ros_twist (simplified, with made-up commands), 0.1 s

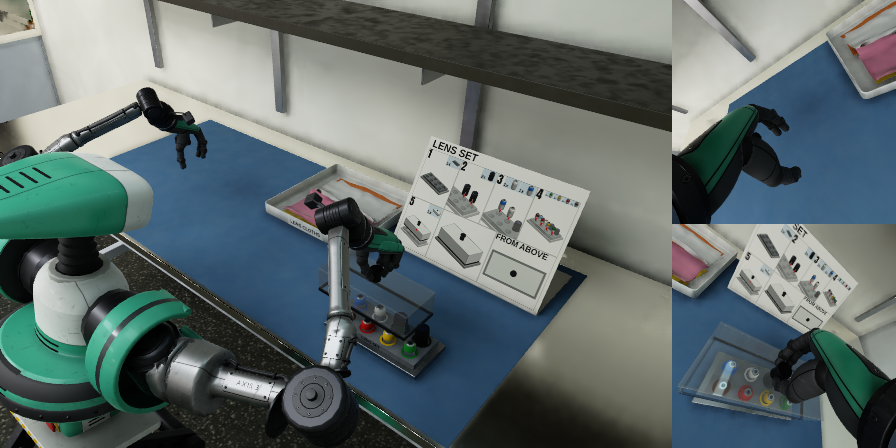R 504 -319 173, 5 0 -100, 98 -18 5, 14, tips 15 31 124, 24 60 125, 6 60 125, -10 43 56, -22 42 50. L 566 379 171, -1 1 -100, -97 -26 1, 59, tips 15 -10 125, 24 -83 126, 6 -84 125, -10 -40 66, -21 -39 60. Base. Camera -241 -873 906, 62 55 -55, 66 -75 0

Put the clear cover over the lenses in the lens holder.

right_twist: {linear: {x: 0.015, y: -0.066, z: 0.001}, angular: {x: 0.00, y: 0.00, z: 0.00}}
right_gripper: {position: 0.000}
right_thumb: {thumb_x: 0.000, thumb_y: 0.000, thumb_z: 0.000}
right_index: {index_x: 0.000, index_y: 0.000, index_z: 0.000}
right_middle: {middle_x: 0.000, middle_y: 0.000, middle_z: 0.000}
right_ring: {ring_x: 0.000, ring_y: 0.000, ring_z: 0.000}
right_little: {little_x: 0.000, little_y: 0.000, little_z: 0.000}
left_twist: {linear: {x: 0.000, y: 0.000, z: 0.000}, angular: {x: 0.00, y: 0.00, z: 0.00}}
left_gripper: {position: 0.059}
left_thumb: {thumb_x: 0.000, thumb_y: 0.000, thumb_z: 0.000}
left_index: {index_x: 0.000, index_y: 0.000, index_z: 0.000}
left_middle: {middle_x: 0.000, middle_y: 0.000, middle_z: 0.000}
left_ring: {ring_x: 0.000, ring_y: 0.000, ring_z: 0.000}
left_little: {little_x: 0.000, little_y: 0.000, little_z: 0.000}
cmd_vel: {linear: {x: 0.000, y: 0.000}, angular: {z: 0.00}}
